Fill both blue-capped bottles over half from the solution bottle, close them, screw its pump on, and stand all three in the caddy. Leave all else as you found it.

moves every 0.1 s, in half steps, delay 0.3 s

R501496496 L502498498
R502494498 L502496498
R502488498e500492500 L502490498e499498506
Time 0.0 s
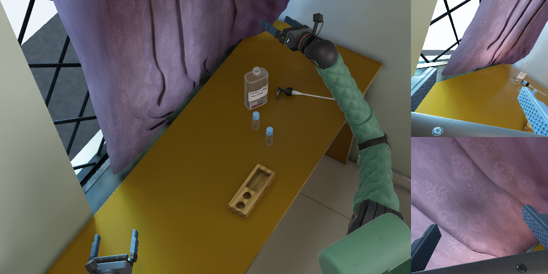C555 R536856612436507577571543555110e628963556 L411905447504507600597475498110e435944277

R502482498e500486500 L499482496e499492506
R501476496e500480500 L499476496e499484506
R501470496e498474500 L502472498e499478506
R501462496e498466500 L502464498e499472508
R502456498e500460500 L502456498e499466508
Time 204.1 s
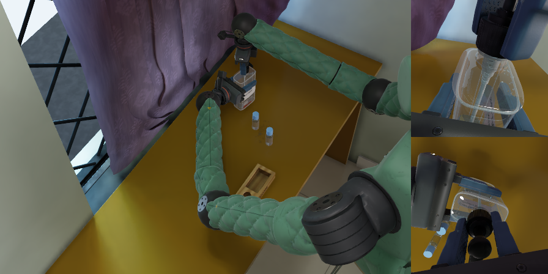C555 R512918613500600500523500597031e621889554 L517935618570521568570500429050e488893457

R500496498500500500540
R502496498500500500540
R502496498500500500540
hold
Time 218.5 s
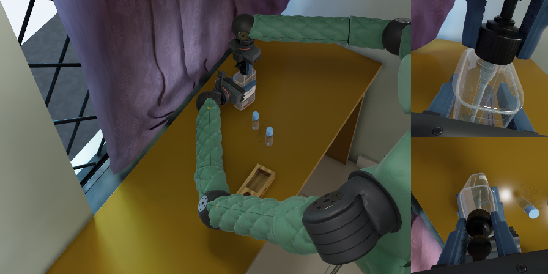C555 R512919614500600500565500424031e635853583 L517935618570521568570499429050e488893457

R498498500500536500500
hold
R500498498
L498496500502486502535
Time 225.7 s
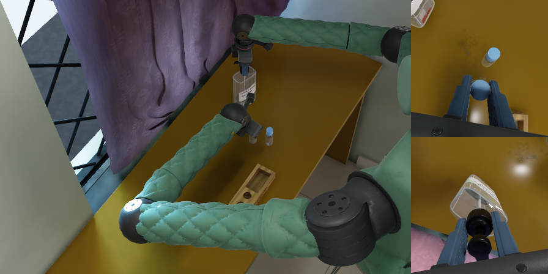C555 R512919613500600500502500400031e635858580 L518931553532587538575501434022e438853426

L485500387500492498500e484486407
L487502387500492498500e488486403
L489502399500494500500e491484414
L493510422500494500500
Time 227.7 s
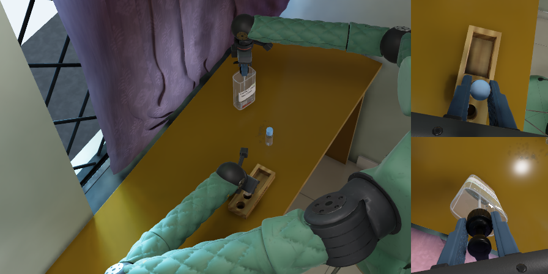C555 R511919613500600500502500400031e634858580 L511938507528587541583500444022e432850383

L504528499
L504526499e504510516
L502516500
hold
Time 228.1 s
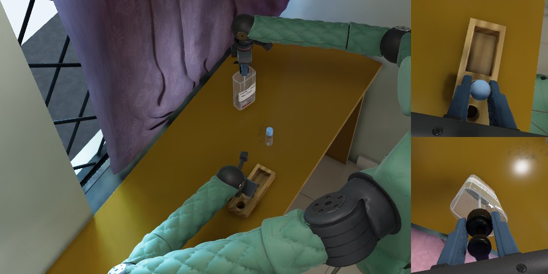C555 R511919613500600500502500400031e634858580 L511943507528587541583500444022e433853384

hold
hold
hold
L502498500500500500522
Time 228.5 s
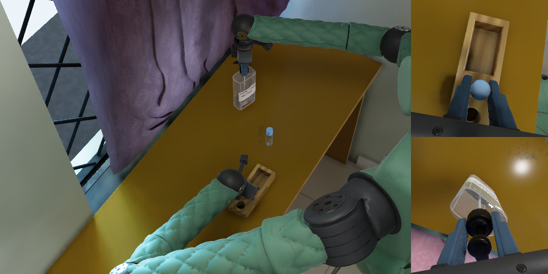C555 R511919613500600500502500400031e634858580 L511947507528587541583500444022e434854385

hold
hold
L504498499
L504498499
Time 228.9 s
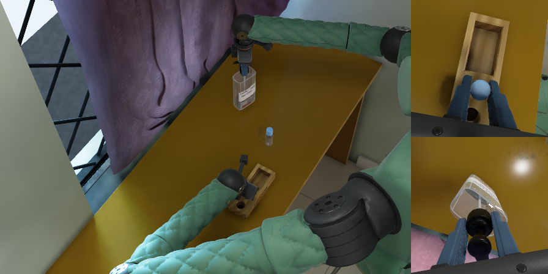C555 R511919613500600500502500400031e634858580 L511947507528587541583500444022e434854384

hold
L502488498
L499472494
L500452498500500500511
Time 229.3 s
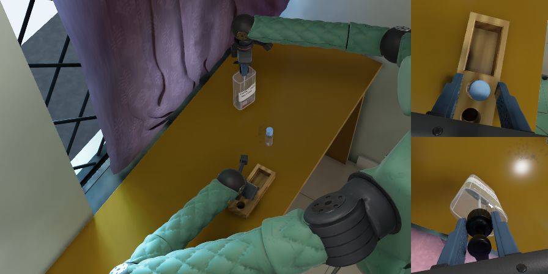C555 R511919613500600500502500400031e634858580 L511947507528587541583500444044e434854385

L504436512500502500500
L514442538500506500500e489482548
L526466569500510500500
L535488590500512500500
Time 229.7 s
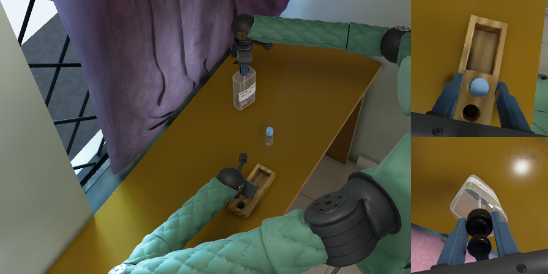C555 R511919613500600500502500400031e634858580 L511942506528587541583500444044e433852383

L539496597500512500500
L536496596500512500500
L536496594500512500500e522512610
L538496595500512502500e524508612
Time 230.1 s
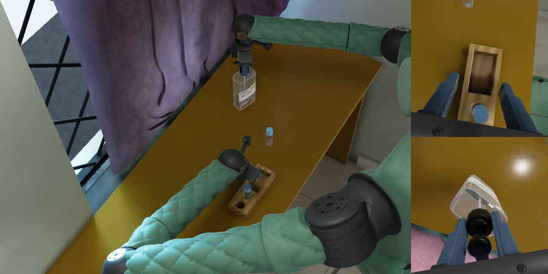C555 R511919613500600500502500400031e634858580 L515935519531587539579500439055e432851396

L536496596500510502500e530508609
L535498590500510500500e533508602
L535496588500510500500
L531496574500510500500
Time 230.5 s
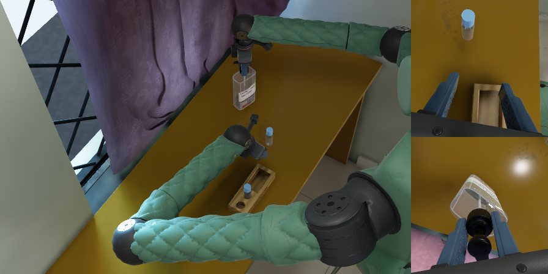C555 R511919613500600500502500400031e634858580 L522935539534587536573500432055e436854418

L523496557
L513498532502504502500
hold
hold
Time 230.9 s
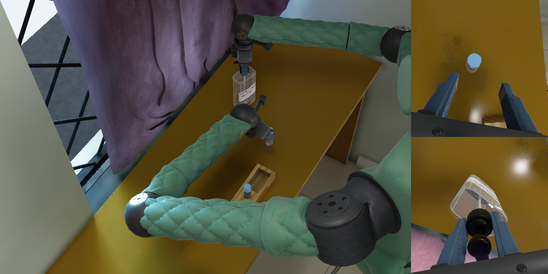C555 R511919613500600500502500400031e634858580 L528935558537587533568499427055e442855436

hold
hold
hold
L500498498
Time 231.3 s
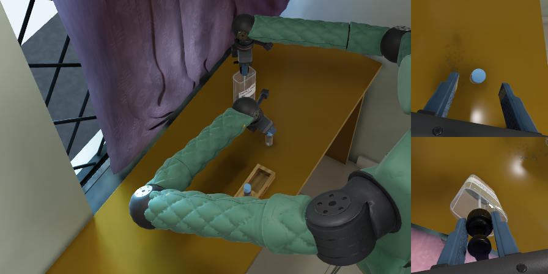C555 R512919613500600500502500400031e635858580 L530935562537587533567500426055e444856440

hold
hold
hold
L504516501
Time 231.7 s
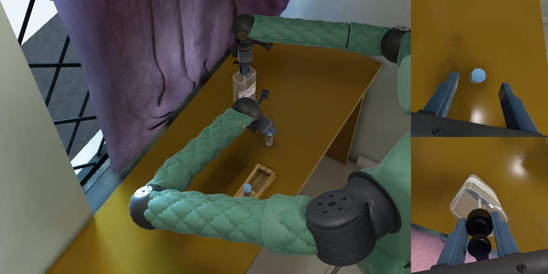C555 R512919613500600500502500400031e635858580 L530935562537587534567500426055e444856440

L509534505
L516550510500500498500
L518552512
L516546510
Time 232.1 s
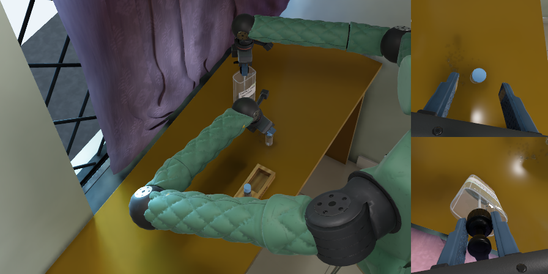C555 R512919613500600500502500400031e635858580 L530936562537587534567501426055e445856440

L513534508
L509516505
hold
hold
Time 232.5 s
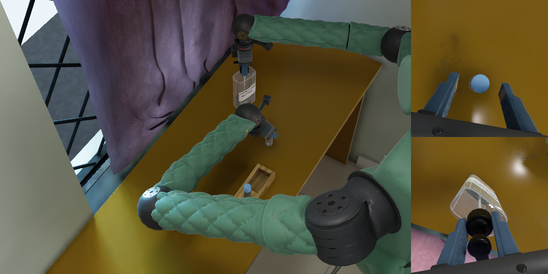C555 R512919613500600500502500400031e635858580 L532946564538587533567499426055e449862443

L502496498500500500460
L502496498500500500460
L500496498500500500460
L500498498500500500465
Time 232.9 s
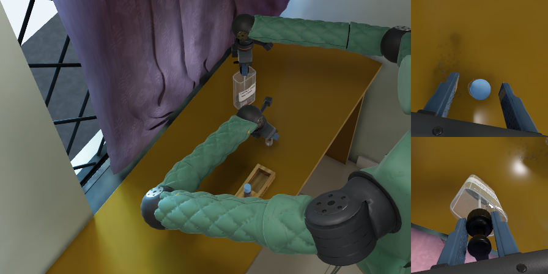C555 R512919613500600500502500400031e635858580 L534949565537587533567500426055e451864443

hold
hold
hold
hold
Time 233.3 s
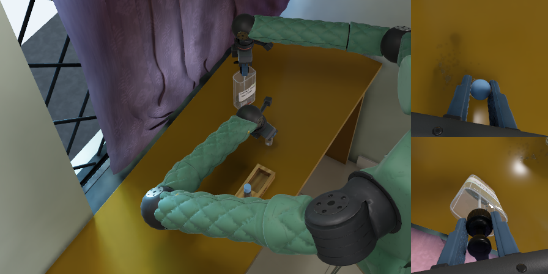C555 R512919613500600500502500400031e635858580 L534949565537587533567499426022e451864444

L502478498
L502456498e492478511
L500426500
L499406496
